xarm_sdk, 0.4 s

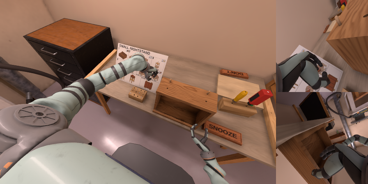R 428 -173 820, 96 2 28, -3 100 2, 42, tips 13 12 105, 17 67 106, 3 67 106. L 577 193 917, 1 -4 -100, -90 43 -2, 10, tips 15 -23 90, 15 -56 92, 5 -37 62. Base. Head 27 50. Camera 89 35 1440, 53 29 -80, 45 -89 -3
right.set_servo_cartesian([428.3, -173.4, 820.0, 4.4, 73.6, 5.7])
right.set_gripper_position(447)
right.move_thumb(12.8, 11.8, 104.5)
right.move_index(17.4, 66.6, 105.7)
right.move_middle(3.1, 66.9, 105.6)
left.set_servo_cartesian([577.0, 193.1, 917.4, -178.7, -1.9, -115.2])
left.set_gripper_position(108)
left.move_thumb(14.5, -23.3, 90.1)
left.move_index(14.7, -55.5, 91.8)
left.move_middle(5.5, -36.7, 62.0)
base.move(0.0, 0.0, 0.0)
head.move(27.0, 49.9)

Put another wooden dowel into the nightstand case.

right.set_servo_cartesian([428.4, -173.6, 819.9, 4.6, 73.6, 5.9])
right.set_gripper_position(448)
right.move_thumb(12.9, 11.5, 104.6)
right.move_index(17.4, 66.5, 105.7)
right.move_middle(3.1, 67.6, 105.5)
left.set_servo_cartesian([544.1, 231.1, 835.3, -179.5, -0.8, -114.7])
left.set_gripper_position(109)
left.move_thumb(14.6, -23.2, 90.1)
left.move_index(14.7, -55.5, 91.7)
left.move_middle(5.5, -36.7, 62.1)
base.move(-0.2, -0.1, 0.0)
head.move(26.9, 49.9)
